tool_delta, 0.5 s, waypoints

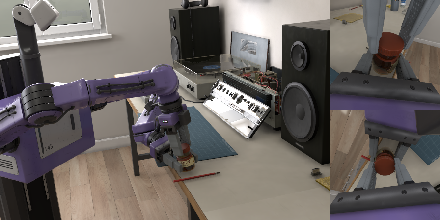R 13 464 1084, 17 98 3, 49 -11 87, 44. L 23 514 1083, 63 25 -74, -78 15 -61, 53. Camera 551, -2 30 95, 100 8 0

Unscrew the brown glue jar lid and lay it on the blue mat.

R500500475504504522490 L503470513501499499490
